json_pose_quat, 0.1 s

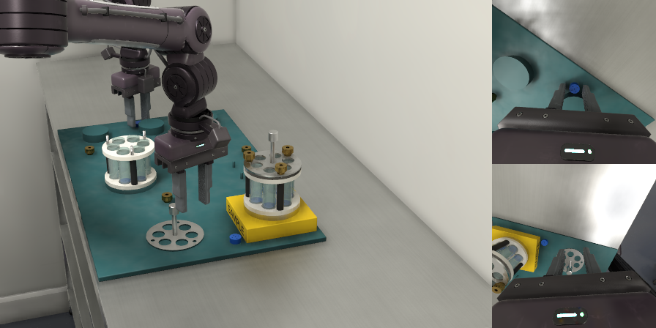R 450 -333 132, -1 0 -100, -94 -34 1, 35. L 479 273 29, 0 0 -100, 87 49 0, 33. Base. Camera 173 -1420 748, 29 85 -44, 95 -32 0
{"right": {"position": [0.450, -0.333, 0.132], "rotation": [0.002, 0.819, -0.574, -0.003], "gripper": 0.035}, "left": {"position": [0.479, 0.273, 0.029], "rotation": [0.001, -0.506, -0.863, 0.001], "gripper": 0.033}, "base": [0.000, 0.000, 0.000]}

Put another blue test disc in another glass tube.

{"left": {"position": [0.481, 0.272, 0.026], "rotation": [0.000, -0.506, -0.863, 0.001]}}
